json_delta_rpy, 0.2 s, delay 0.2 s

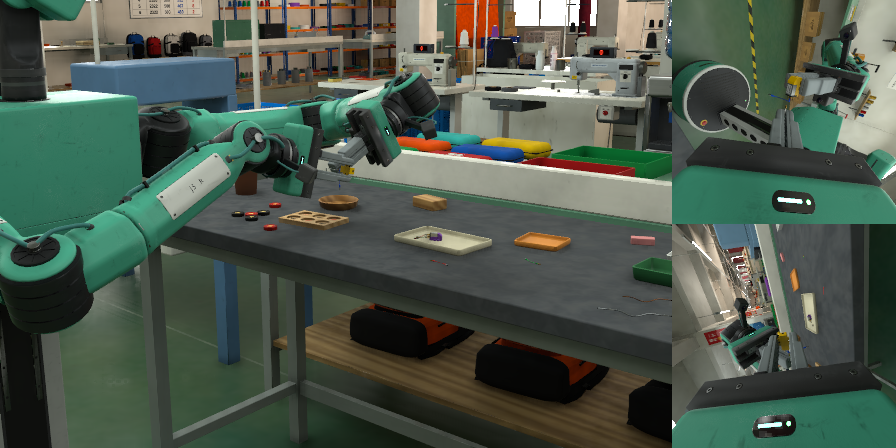R 468 333 202, 16 95 -27, -4 -26 -96, 16. L 426 366 200, -15 -86 -49, -9 -48 87, 1. Camera 1403 -721 458, -65 72 -24, 74 67 -1

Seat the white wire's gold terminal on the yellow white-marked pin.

{"right": {"grip": 0.00}, "left": {"position": {"x": 3.3, "y": -1.2, "z": -0.1}, "grip": 0.00}}
